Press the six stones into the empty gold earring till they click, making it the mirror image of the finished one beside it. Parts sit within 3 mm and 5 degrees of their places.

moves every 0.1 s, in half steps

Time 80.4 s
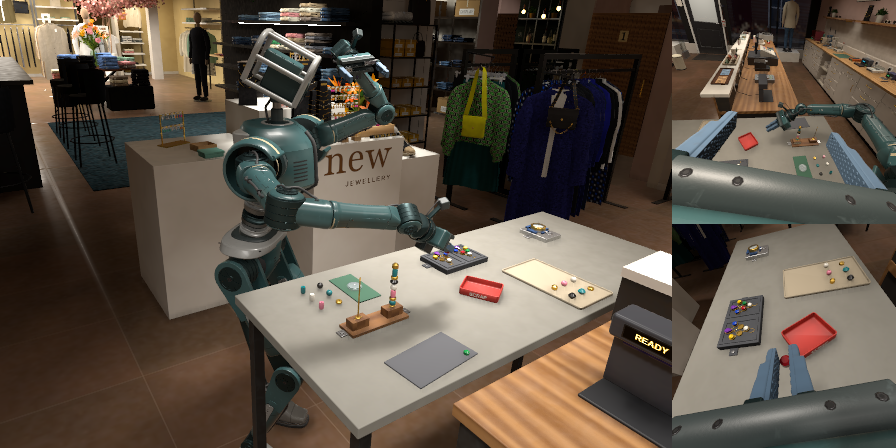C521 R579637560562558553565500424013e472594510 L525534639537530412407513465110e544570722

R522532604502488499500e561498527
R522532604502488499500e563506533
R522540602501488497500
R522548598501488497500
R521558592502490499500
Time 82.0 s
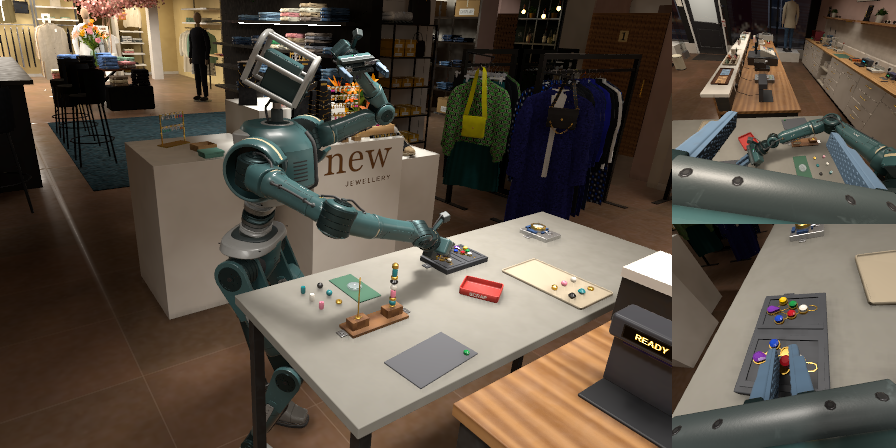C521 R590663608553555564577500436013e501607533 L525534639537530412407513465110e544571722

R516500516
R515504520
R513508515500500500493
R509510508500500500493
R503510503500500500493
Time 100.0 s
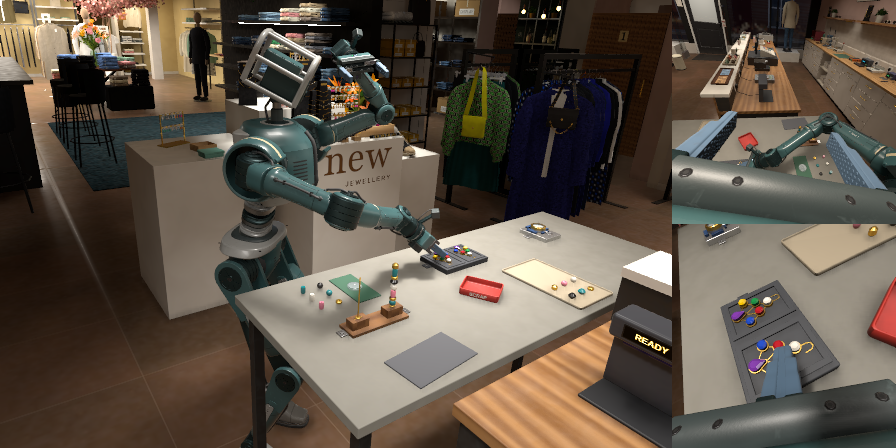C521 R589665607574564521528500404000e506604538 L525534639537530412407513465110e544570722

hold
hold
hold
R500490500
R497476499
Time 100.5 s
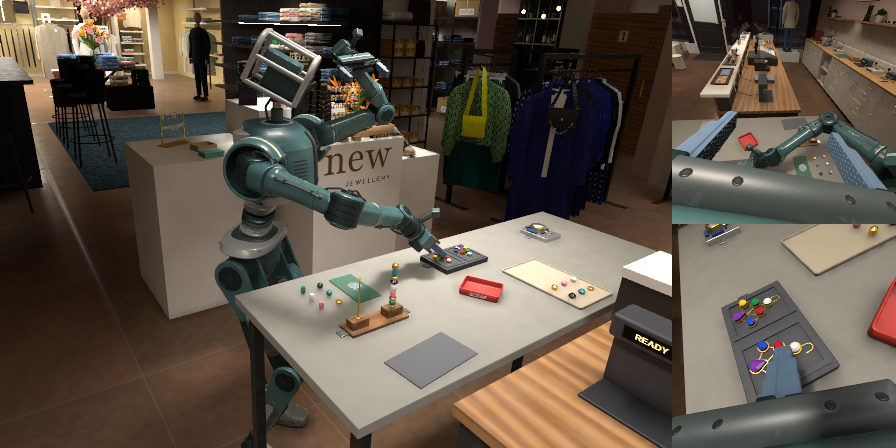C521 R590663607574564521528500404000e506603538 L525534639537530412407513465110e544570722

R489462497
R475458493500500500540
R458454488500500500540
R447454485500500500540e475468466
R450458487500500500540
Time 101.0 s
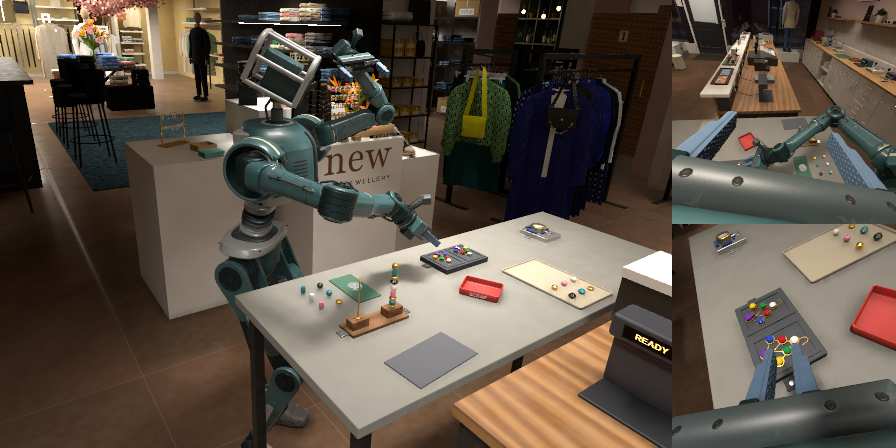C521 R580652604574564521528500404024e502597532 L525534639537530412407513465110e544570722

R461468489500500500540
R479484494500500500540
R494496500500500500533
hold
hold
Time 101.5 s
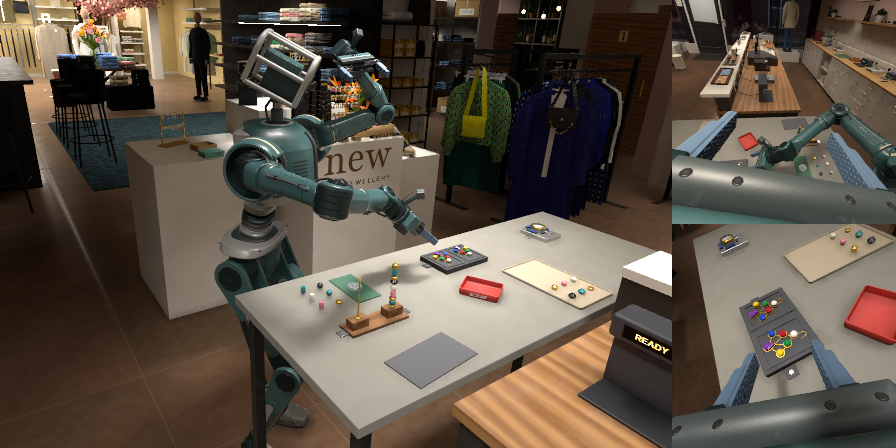C521 R576648603574564521528500404069e499594528 L525534639537530412407513465110e544570722

hold
hold
hold
hold
hold
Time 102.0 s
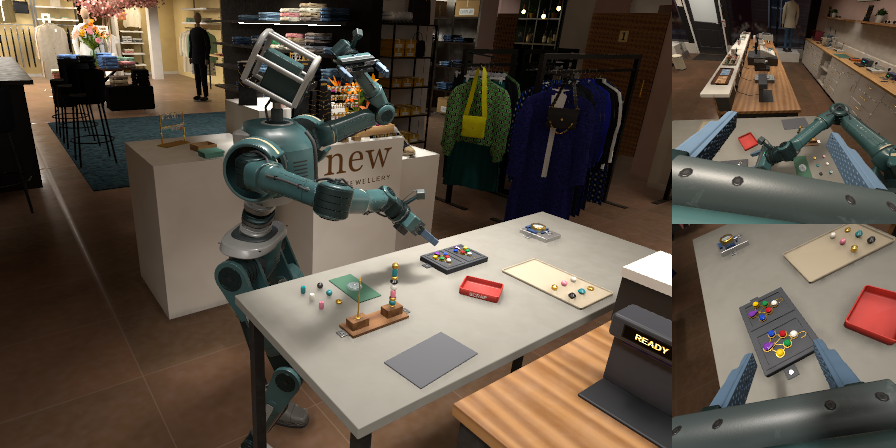C521 R576649603574564521528500404070e499594528 L525534639537530412407513465110e544570722

hold
hold
hold
hold
hold
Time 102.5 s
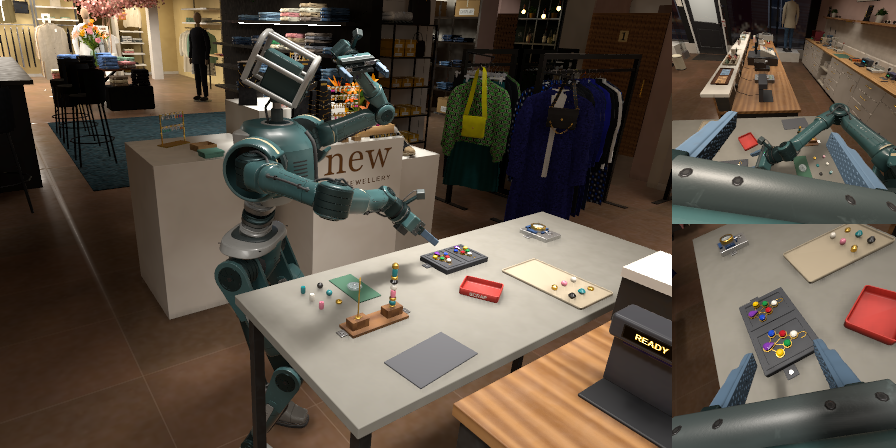C521 R576649603574564521528500404070e499594528 L525534639537530412407513465110e544570722

done
